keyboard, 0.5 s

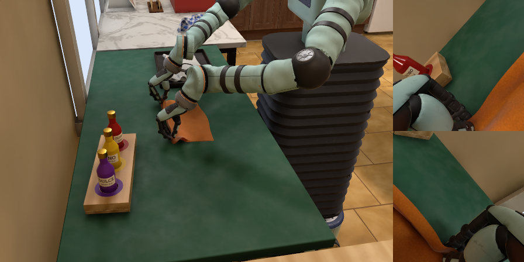R -128 585 1078, 2 100 0, -98 2 -21, 0, tips 12 26 105, 20 37 104, 2 39 105. L -82 586 864, 1 100 0, 98 -1 20, 0, tips 12 -27 104, 17 -38 104, 6 -38 105. Base. Camera 604, 0 55 83, 100 0 0

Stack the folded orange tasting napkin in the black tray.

R> d7 r20 j1 L> d5 r20 w2 j1 thumb 0 -1 -1
